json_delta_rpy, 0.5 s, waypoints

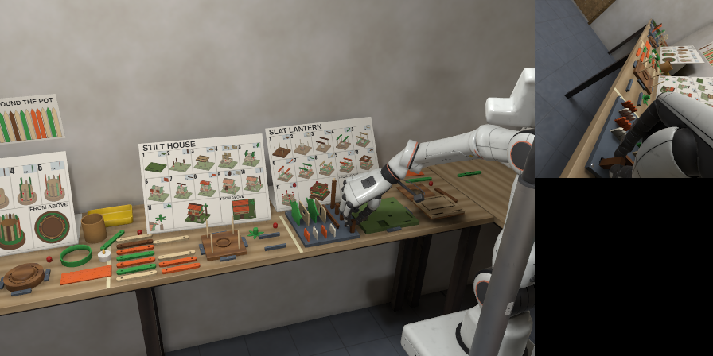R 528 171 56, 35 0 -94, 7 100 2, 0, tips 21 51 176, 25 81 178, 8 62 98, -14 57 87, -30 57 78. Base. Camera -592 793 871, 85 -25 -46, -29 -96 -1

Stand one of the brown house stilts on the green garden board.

{"arm": {"position": {"x": 61.2, "y": -75.8, "z": 27.2}, "rotation": {"roll": -0.3, "pitch": -0.6, "yaw": -0.5}, "thumb": {"thumb_x": 0.4, "thumb_y": 4.4, "thumb_z": -0.9}, "index": {"index_x": -0.9, "index_y": -5.0, "index_z": -2.0}, "middle": {"middle_x": 1.2, "middle_y": 0.9, "middle_z": -3.6}, "ring": {"ring_x": -0.5, "ring_y": 1.5, "ring_z": -2.2}, "little": {"little_x": 0.2, "little_y": 0.9, "little_z": -2.3}}, "base": {"forward": 0.1, "left": 0.0, "turn_left": 0.0}}
